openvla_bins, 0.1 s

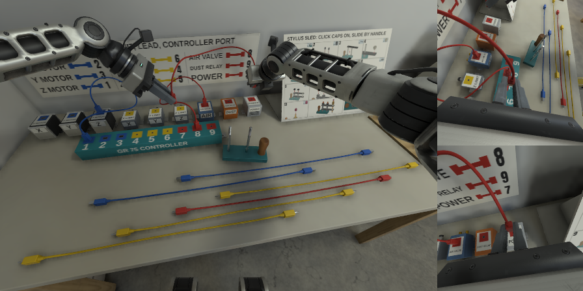R 134 -229 652, -13 -5 99, 98 -14 12, 13. L -138 -137 506, 64 43 63, 16 73 -66, 13. Base. Head 0 48. Camera 459, 0 -67 -74

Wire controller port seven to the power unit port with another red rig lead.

128 131 133 128 128 129 0 129 138 141 128 128 128 0 128 128 128 128 128
